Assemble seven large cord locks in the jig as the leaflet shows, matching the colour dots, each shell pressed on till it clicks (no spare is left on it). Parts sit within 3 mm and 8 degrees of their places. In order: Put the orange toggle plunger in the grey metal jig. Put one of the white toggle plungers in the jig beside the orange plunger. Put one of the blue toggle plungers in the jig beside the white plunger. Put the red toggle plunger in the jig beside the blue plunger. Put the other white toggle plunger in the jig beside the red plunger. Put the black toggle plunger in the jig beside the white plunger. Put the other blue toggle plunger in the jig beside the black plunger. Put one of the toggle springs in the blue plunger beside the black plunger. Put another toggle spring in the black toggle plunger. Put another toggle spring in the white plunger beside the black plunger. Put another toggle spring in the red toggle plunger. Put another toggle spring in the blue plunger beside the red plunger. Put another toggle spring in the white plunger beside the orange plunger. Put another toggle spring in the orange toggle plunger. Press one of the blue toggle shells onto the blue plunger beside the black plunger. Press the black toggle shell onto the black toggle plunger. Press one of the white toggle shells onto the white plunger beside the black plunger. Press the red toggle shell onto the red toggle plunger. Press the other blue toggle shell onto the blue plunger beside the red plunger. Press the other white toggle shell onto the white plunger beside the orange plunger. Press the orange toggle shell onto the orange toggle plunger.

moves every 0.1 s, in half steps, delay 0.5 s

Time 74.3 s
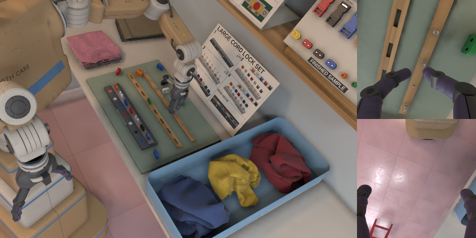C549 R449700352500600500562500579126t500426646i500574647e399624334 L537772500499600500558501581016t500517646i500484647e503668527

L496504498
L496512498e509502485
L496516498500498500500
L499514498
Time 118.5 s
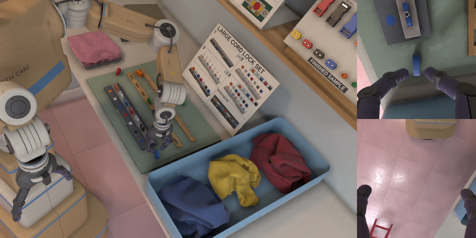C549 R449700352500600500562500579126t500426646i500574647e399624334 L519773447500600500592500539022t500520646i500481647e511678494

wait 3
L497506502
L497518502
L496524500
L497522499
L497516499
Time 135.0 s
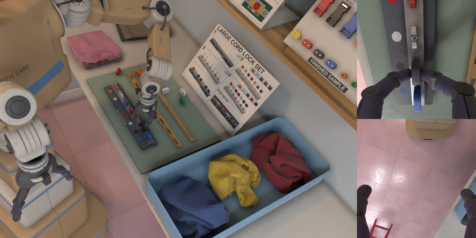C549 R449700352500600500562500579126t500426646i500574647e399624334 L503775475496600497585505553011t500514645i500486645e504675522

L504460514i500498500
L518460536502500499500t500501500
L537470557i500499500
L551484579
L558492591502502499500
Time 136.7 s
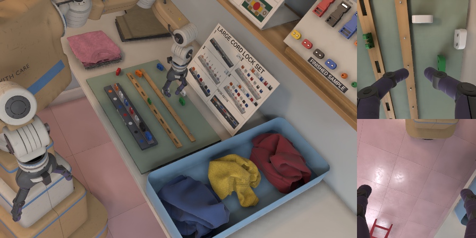C549 R449700352500600500562500579126t500426646i500574647e399624334 L535767523499600499586502550022t500519646i500481646e494666538

hold
L496500498
hold
hold
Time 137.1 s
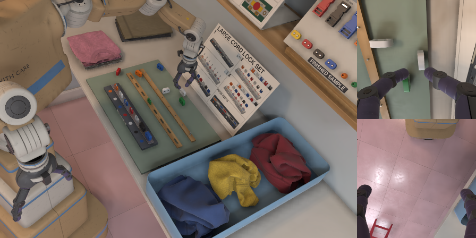C549 R449700352500600500562500579126t500426646i500574647e399624334 L544771536499600500587501549022t500519646i500481646e498671532

hold
L497506499500494500500
L494518499500488500500
L494522499
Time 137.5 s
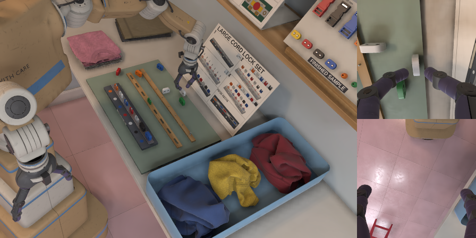C549 R449700352500600500562500579126t500426646i500574647e399624334 L544773537500600500587500549022t500519646i500481646e499671532

L496522498
L497514499
L496508498499500498500
hold
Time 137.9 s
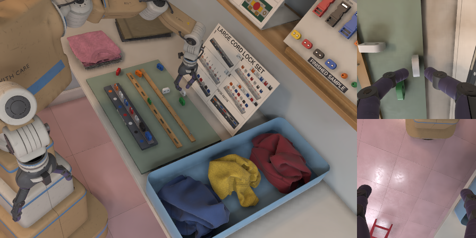C549 R449700352500600500562500579126t500426646i500574647e399624334 L544775537499600500585500552022t500519646i500481646e499673531

hold
hold
Lt500495500i500504500
hold
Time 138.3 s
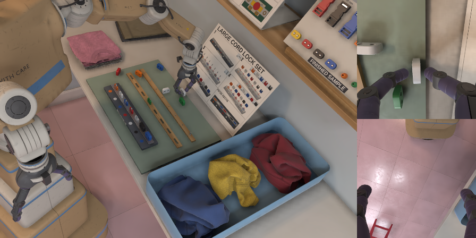C549 R449700352500600500562500579126t500426646i500574647e399624334 L544780536500600500584500553022t500519646i500481646e500676529

Lt500495500i500505500
Lt500495500i500505500
Lt500495500i500505500
Lt500495500i500505500
Lt500497499i500506498
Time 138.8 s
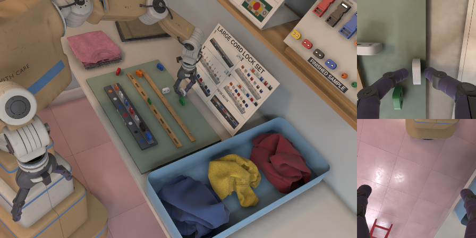C549 R449700352500600500562500579126t500426646i500574647e399624334 L544780536500600500584500554018t500517646i500483646e500676529

Lt500489494i500517491
Lt500482489i500528484
Lt500480489i500529483
L496492500
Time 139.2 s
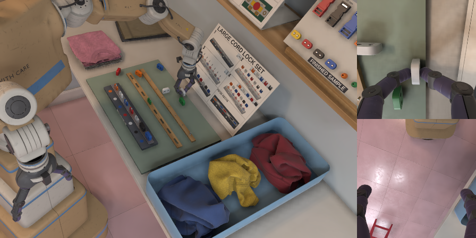C549 R449700352500600500562500579126t500426646i500574647e399624334 L544780536500600500584500554008t500512646i500487647e500676529

L496472500
L492452495
L477440479
L460440459
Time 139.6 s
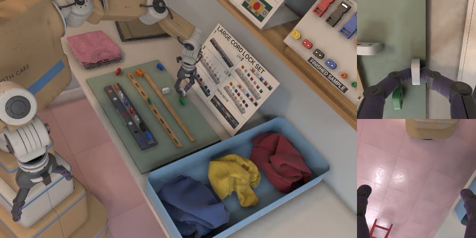C549 R449700352500600500562500579126t500426646i500574647e399624334 L544780536500600500584500554005t500510645i500489646e500676529

L442454440
L430476428
L424490423
L426496422
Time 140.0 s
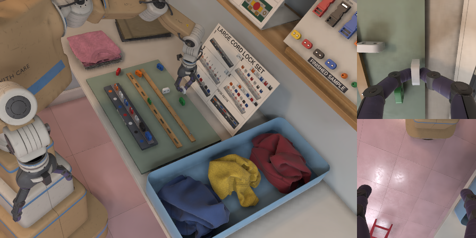C549 R449700352500600500562500579126t500426646i500574647e399624334 L544774536500600500584500554005t500510645i500489646e497670535

L427498423
L426498426
L425498424
L426498422
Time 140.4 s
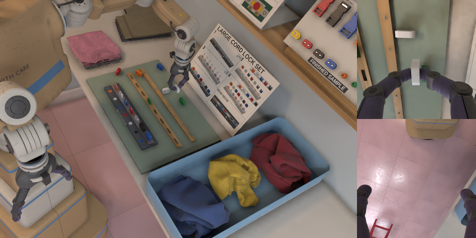C549 R449700352500600500562500579126t500426646i500574647e399624334 L532766523501600501584499554005t500510645i500489646e491663542

L427498423
L431498430e532514465
L439498439e532514461
L453496449
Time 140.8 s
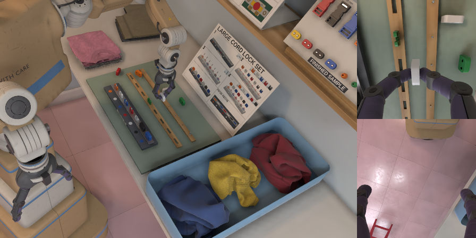C549 R449700352500600500562500579126t500426646i500574647e399624334 L517766508501600500584499554005t500510645i500489646e491664542

L464502466
L480504480
L489502490
hold
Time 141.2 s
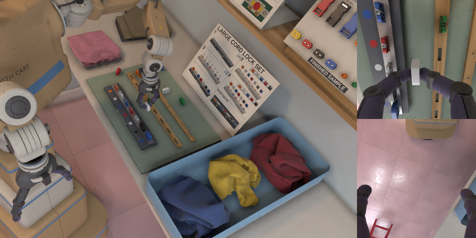C549 R449700352500600500562500579126t500426646i500574647e399624334 L502766492501600500584499554005t500510645i500489646e497667536

hold
L498504501496500505500
L500510500495500508500
L498514501496502505500
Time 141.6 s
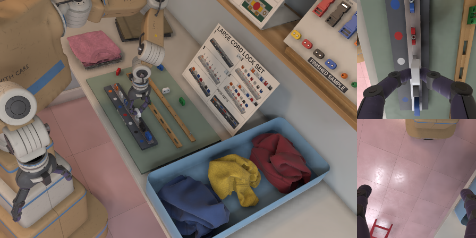C549 R449700352500600500562500579126t500426646i500574647e399624334 L496767486500600500584500554005t500510645i500489646e499669532

L498516501
L498520501
L497524499
L497520499500500500500
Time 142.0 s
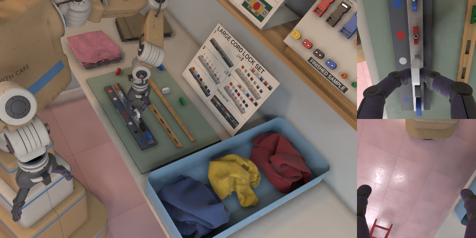C549 R449700352500600500562500579126t500426646i500574647e399624334 L496768486498600498584503554005t500510645i500489646e499669532

L497514499
L497510499
L498512501
L498512501
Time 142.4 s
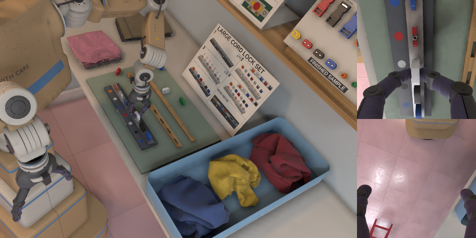C549 R449700352500600500562500579126t500426646i500574647e399624334 L497773486496600497585504553005t500510645i500489646e499671531

hold
hold
L498498501
hold
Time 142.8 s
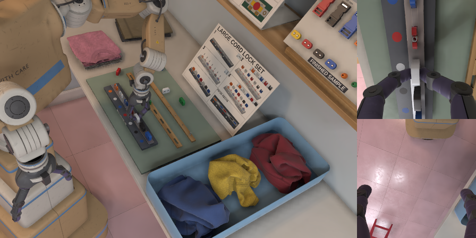C549 R449700352500600500562500579126t500426646i500574647e399624334 L497775486496600497585504553004t500510645i500489645e499672531

hold
L497500499
L497496499
hold
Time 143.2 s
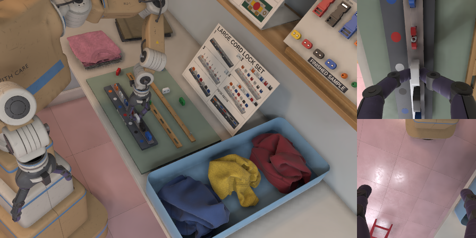C549 R449700352500600500562500579126t500426646i500574647e399624334 L497775486496600497585505553004t500509644i500489645e499672531

hold
hold
hold
L497498499t500490496i500515494
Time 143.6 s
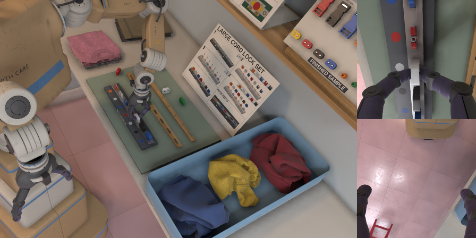C549 R449700352500600500562500579126t500426646i500574647e399624334 L497775486496600497585505553005t500510645i500489645e499672531

Lt500499500i500501500
Lt500502500i500498500
Lt500504500i500496500
Lt500504500i500496500
Lt500503500i500497500
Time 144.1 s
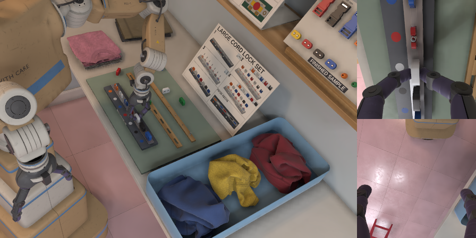C549 R449700352500600500562500579126t500426646i500574647e399624334 L497775486496600497585505553005t500510645i500489645e499672531

Lt500504500
Li500498500
L497486499t500503501i500498501
L496468500
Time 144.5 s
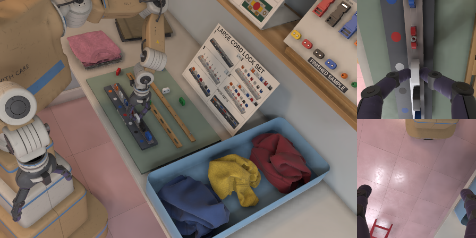C549 R449700352500600500562500579126t500426646i500574647e399624334 L497775486496600497585505553011t500513645i500485646e499672531

L491460515500502500500
L479462542500508500500t500501500
L467472571502518499500
L458484594502526499500
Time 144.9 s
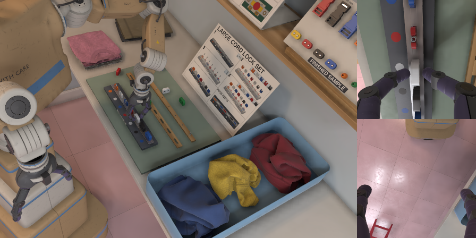C549 R449700352500600500562500579126t500426646i500574647e399624334 L497775486496600497585505553019t500518645i500483646e499672531

L454494606502534499500
L456496609501538497500
L457498606501540497500
L454498610501544497500e418448543
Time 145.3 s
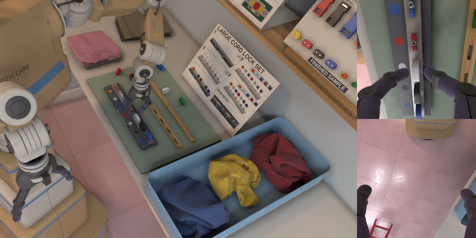C549 R449700352500600500562500579126t500426646i500574647e399624334 L494768492497600497587504549022t500519646i500481647e493666540

L453496608501544497500e423450533
L453496608499544498500e430454524
L455498607499540498500e439462516
L455500605501536497500e445474511
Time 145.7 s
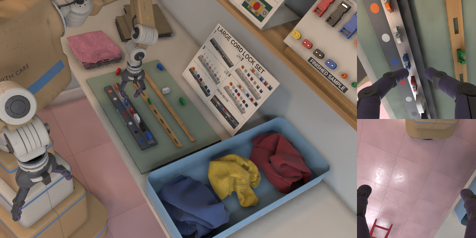C549 R449700353500600500562500579126t500426646i500574647e399624334 L486767514497600499596503527022t500520646i500481647e478655552

L457506596501532497500
L463514583499526498500
L474522559499516498500
L486524530502508499500
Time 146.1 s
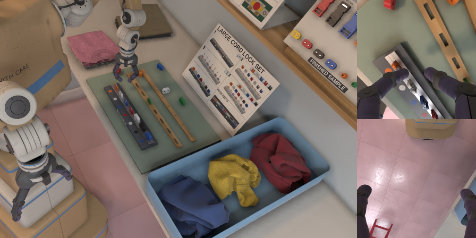C549 R449700352500600500562500579126t500426646i500574647e399624334 L477767537498600500600502496022t500520646i500481647e463646558

L495518510502504499500
L497508502
hold
hold
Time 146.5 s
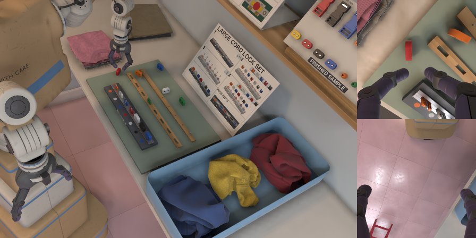C549 R449700352500600500562500579126t500426646i500574647e399624334 L469770556500600500597500476022t500520646i500481647e457645559

L497508499500498500500
L497518499
L499524498500498500500e530524495
L500522500e543518489
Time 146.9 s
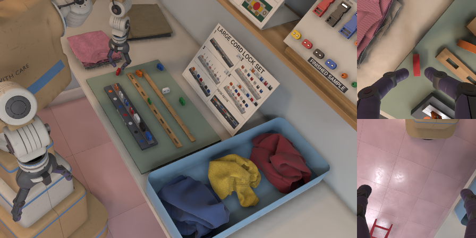C549 R449700352500600500562500579126t500426646i500574647e399624334 L468773558500600500596500473022t500520646i500481647e459647559

L498514501e553512483
L497506499t500495500i500505500e554510480
L494502499e538508485
Lt500495500i500505500
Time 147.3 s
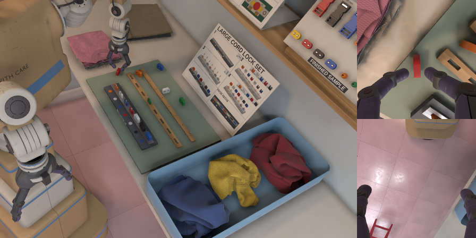C549 R449700352500600500562500579126t500426646i500574647e399624334 L468776558500600500597500474022t500520646i500481647e462650559

Lt500495500i500505500
Lt500495500i500505500
Lt500495500i500505500
Lt500496498i500507497
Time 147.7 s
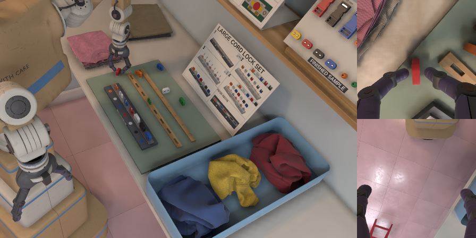C549 R449700352500600500562500579126t500426646i500574647e399624334 L469779558500600500597500475017t500517646i500483647e471653556

Lt500488494i500519491
Lt500481489i500529483
Lt500479489i500530482
L497494499i500530482
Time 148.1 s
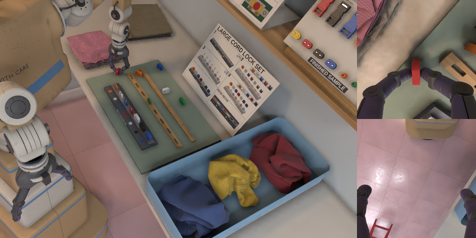C549 R449700352500600500562500579126t500426646i500574647e399624334 L468779558500600500597500475008t500512647i500487647e471653556

L499472498e493474500
L500448493e479450501
L508438469500490500500e474440500
L519440438500480500500
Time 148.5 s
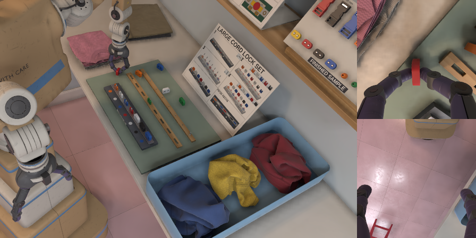C549 R449700352500600500562500579126t500426646i500574647e399624334 L468779558500600500597500475005t500511645i500489646e471653556

L529460415500468500500
L533482400500460500500
L535494395500454500500
L536498394500450500500
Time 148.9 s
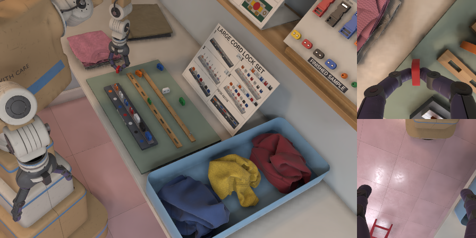C549 R449700352500600500562500579126t500426646i500574647e399624334 L469773557500600500597500475005t500510645i500489646e468644556

L535498395500450500500
L535498395500450500500
L534498397500454500500
L533498400500460500500
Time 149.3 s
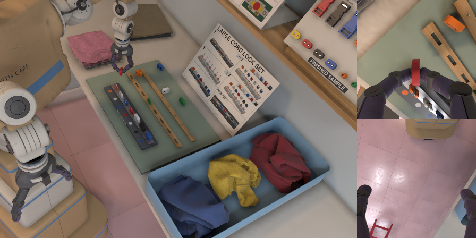C549 R449700352500600500562500579126t500426646i500574647e399624334 L475766539500600500600500499005t500510645i500489646e470643555

L530498410500468500500
L523498426500478500500
L514502451500488500500
L507504470
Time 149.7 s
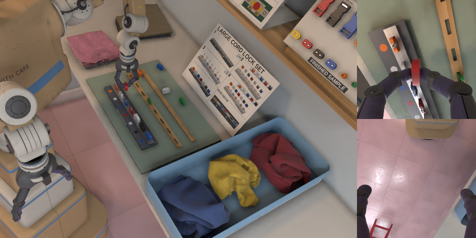C549 R449700352500600500562500579126t500426646i500574647e399624334 L483766517500600500594500534005t500510645i500489646e481654550

L501502487
L498500494
L497498499
hold
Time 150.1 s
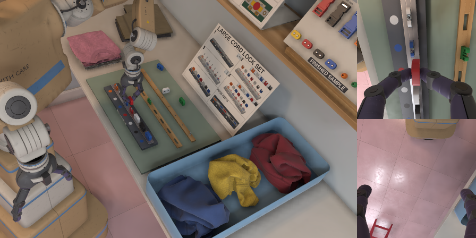C549 R449700352500600500562500579126t500426646i500574647e399624334 L489766499500600500585500552005t500510645i500489646e490665543

hold
L497502502498500504500
L499506503494500506500
L499512503
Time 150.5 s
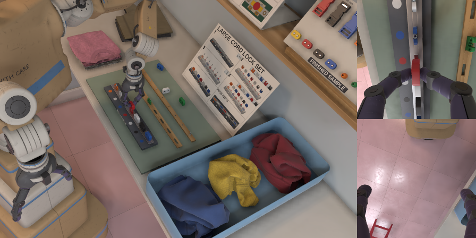C549 R449700352500600500562500579126t500426646i500574647e399624334 L490767496500600500585500553005t500510645i500489646e492667541

L498516501
L497520499
L497522499
L497520499
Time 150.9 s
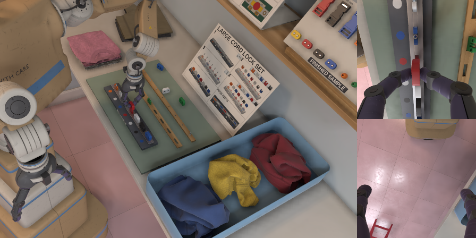C549 R449700352500600500562500579126t500426646i500574647e399624334 L490768497497600498585503553005t500510645i500489646e491666542

L497516499
L497510499
L497510499
L498510501
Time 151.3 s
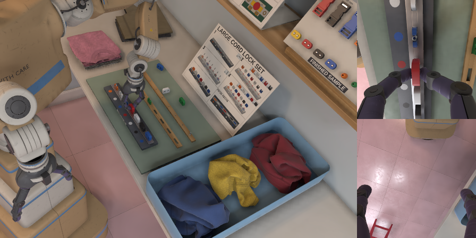C549 R449700352500600500562500579126t500426646i500574647e399624334 L490773497497600497585504553005t500510645i500489646e492668541

hold
L496508500
hold
L498498501
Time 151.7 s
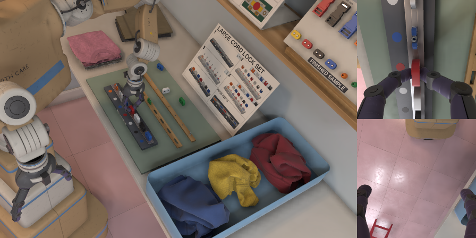C549 R449700352500600500562500579126t500426646i500574647e399624334 L490775497497600497585504553004t500510645i500489646e492669541

hold
hold
hold
L497496499
hold
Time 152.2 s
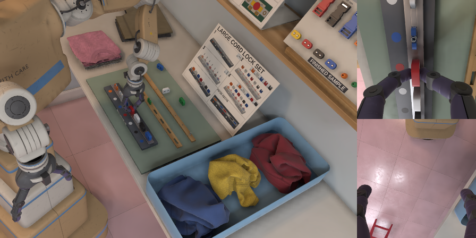C549 R449700352500600500562500579126t500426646i500574647e399624334 L490775497497600497585504553004t500510645i500489646e492669541

hold
L497498499
Lt500481490i500529484
Lt500491496i500515494
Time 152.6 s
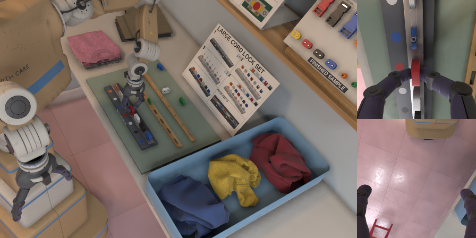C549 R449700352500600500562500579126t500426646i500574647e399624334 L490775497497600497585504553004t500510645i500489646e492669541

Lt500501500i500500501
Lt500502500i500498500
Lt500504500i500496500
Lt500506500i500494499
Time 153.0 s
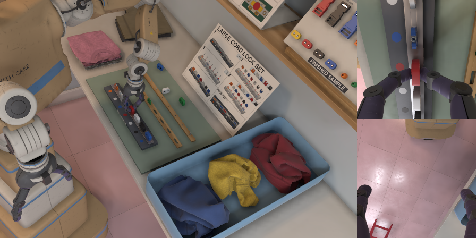C549 R449700352500600500562500579126t500426646i500574647e399624334 L490775497497600497585504553005t500510645i500489646e492669541

Lt500507500i500494500
Lt500504500i500496500
hold
L497486499
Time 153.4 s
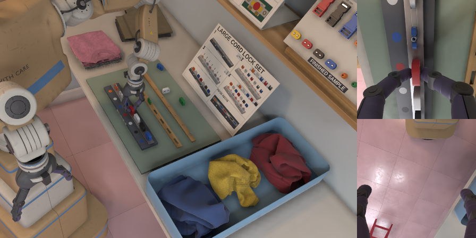C549 R449700352500600500562500579126t500426646i500574647e399624334 L490775497497600497585504553009t500513645i500487647e492669541

L496470500
L502460518500498500500
L511462543
L521474570500494500500
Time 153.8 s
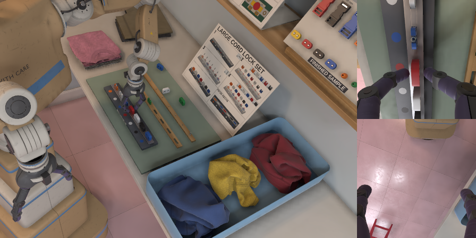C549 R449700352500600500562500579126t500426646i500574647e399624334 L490775497497600497585504553021t500519646i500481646e492669541

L527486590500492500500
L532494601502490499500
L533496603501488497500
L531498604502486499500
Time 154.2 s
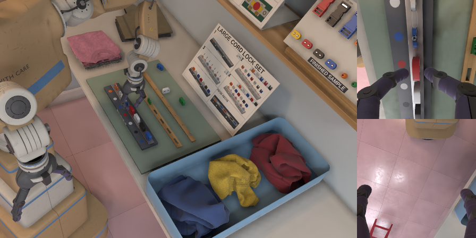C549 R449700352500600500562500579126t500426646i500574647e399624334 L491769499497600497584504554022t500519646i500481646e489663544

L531496604502486499500
L532496605502486496500
L533496603502486496500e487498509
L533496603503486498500e493504504
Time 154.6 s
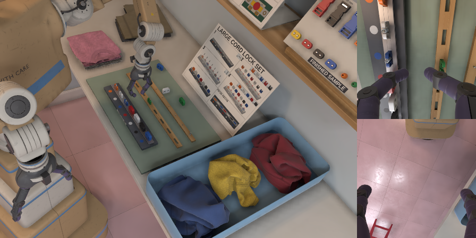C549 R449700353500600500562500579126t500426646i500574647e399624334 L497767518497600498581504559022t500519646i500481646e481653550

L532496601502486499500
L530500599502488499500
L533500603503488498500
L527508590503490498500
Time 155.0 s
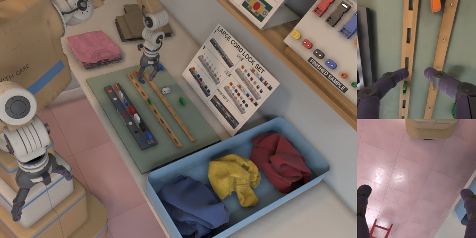C549 R449700352500600500562500579126t500426646i500574647e399624334 L504767540499600498574502567022t500519646i500481646e477649552

L521516574503492498500
L512524549
L506524525
L500516507501498497500
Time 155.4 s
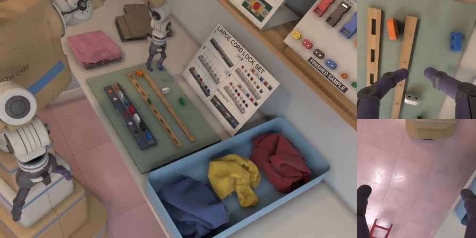C549 R449700352500600500562500579126t500426646i500574647e399624334 L512767561499600499568502573022t500519646i500481646e479653551

hold
L497498499
hold
hold
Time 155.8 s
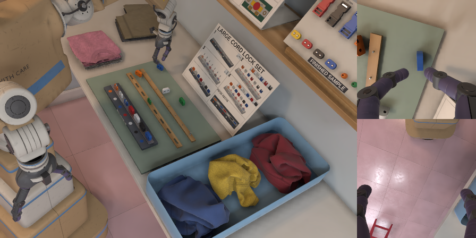C549 R449700352500600500562500579126t500426646i500574647e399624334 L516771575499600500564501576022t500519646i500481646e484660548

L497504499500502500500
L496514498500504500500
L496520498
L496522498
